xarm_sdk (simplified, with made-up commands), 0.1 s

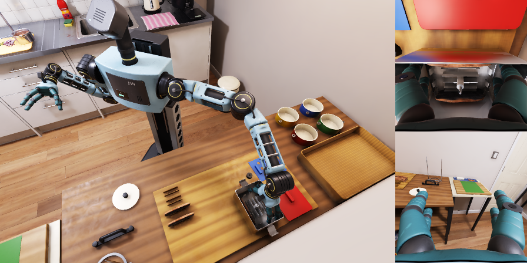R 306 -351 1092, 86 50 -14, 52 -83 19, 112, tips 19 -66 131, 19 66 131, -19 66 131, -19 -66 131. L 305 704 872, 0 0 -100, 72 69 0, 112, tips 19 72 127, 19 -73 127, -19 -70 129, -19 71 128. Base. Camera 646 543 1706, -57 -22 -79, -36 93 -1
right.set_servo_cartesian([306.2, -351.5, 1091.5, 125.2, -76.3, 85.8])
right.set_gripper_position(850)
right.move_thumb(18.6, -65.8, 131.2)
right.move_index(18.6, 65.7, 131.2)
right.move_middle(-18.6, 65.7, 131.2)
right.move_ring(-18.6, -65.7, 131.2)
left.set_servo_cartesian([304.7, 703.9, 872.4, -179.9, 0.0, 133.6])
left.set_gripper_position(850)
left.move_thumb(18.7, 72.2, 127.4)
left.move_index(18.6, -72.8, 127.2)
left.move_middle(-18.6, -70.4, 128.6)
left.move_ring(-18.6, 70.5, 128.4)
base.move(0.0, 0.0, 0.0)

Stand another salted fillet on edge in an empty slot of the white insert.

right.set_servo_cartesian([306.2, -351.7, 1091.4, 125.3, -76.3, 85.7])
left.set_servo_cartesian([304.3, 703.9, 891.3, -180.0, 0.0, 133.6])
left.move_thumb(18.7, 72.0, 127.5)
left.move_index(18.6, -72.1, 127.5)
left.move_middle(-18.6, -71.1, 128.7)
left.move_ring(-18.6, 71.6, 127.7)
base.move(-0.1, 0.1, 0.0)
